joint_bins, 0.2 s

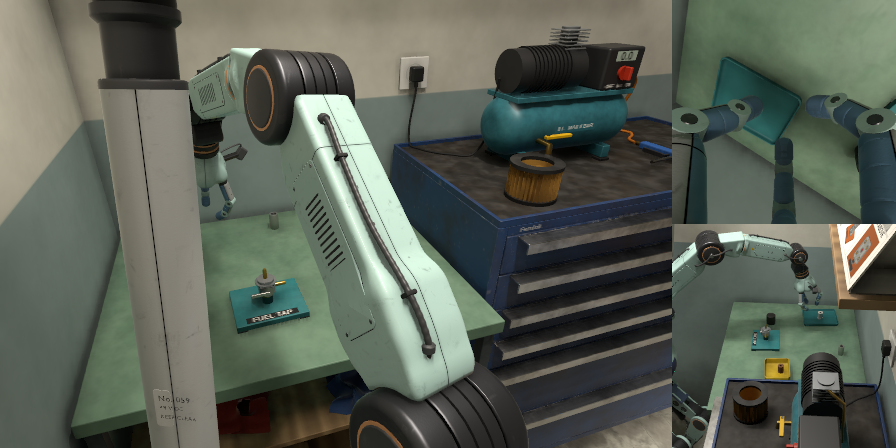R joints -41 34 65 -7 57 -160, 499 433 145, 20 19 -96, -89 -37 -25, 42, tips 0 -29 146, 25 15 146, -25 14 146. Torso joints 155. Base. Camera -293 58 557, 87 10 -48, 11 -99 -1

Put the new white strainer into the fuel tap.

116 144 106 122 127 128 76 128 128 128 128 128 128 128 128 128 128 128 128 128
